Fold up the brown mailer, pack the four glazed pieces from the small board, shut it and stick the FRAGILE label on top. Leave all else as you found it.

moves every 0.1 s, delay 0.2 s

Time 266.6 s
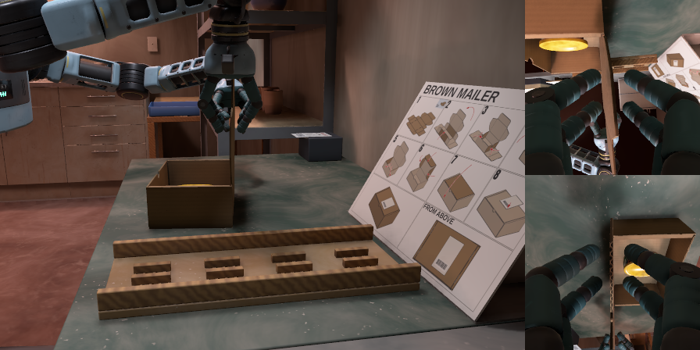C514 R486526449498598517400498496020t519482631i519518631m481518631r481482631e416491416 L482535526516557419599492514019t518517631i519482631m481482631r481518631e403515598

Rt500505500i500495500m500495500r500505500 Lt500495500i500504500m500504500r500496500
Rt500505500i500495500m500494500r500505500 Lt500495500i500504500m500504500r500496500
Rt500505500i500495500m500494500r500505500 Lt500495500i500504500m500504500r500496500
Rt500505500i500495500m500494500r500505500 Lt500495500i500504500m500504500r500496500
Rt500500499i500495500m500499500r500503500 Li500504500m500504500r500496500
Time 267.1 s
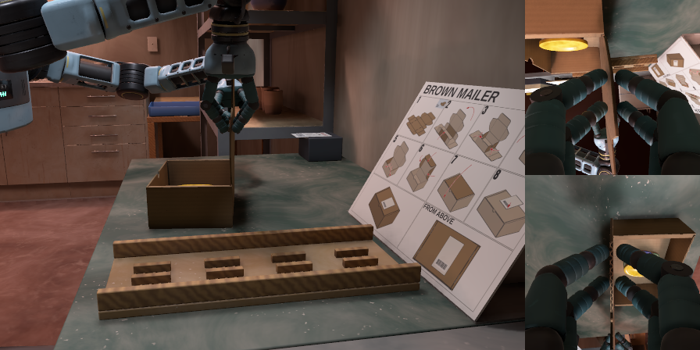C514 R486526449498598517400498496004t519490631i519511631m481510631r481490631e416491416 L482535526516557419599492514005t518509631i519488631m481488631r481512631e403515598

Rt500506497i500491496m500490495r500509496 Lt500500499i500499500m500504500r500496500
Rt500518490i500474484m500472482r500527483 Lt500500499m500499500r500496500
Rt500528482i500463469m500461467r500539468 Lt500493497i500510496m500508496r500493497
Rt500530479i500460464m500458462r500541463 Lt500481490i500528485m500526485r500476485
Rt500529480i500461465m500459463r500541464 Lt500472481i500540470m500539469r500463470
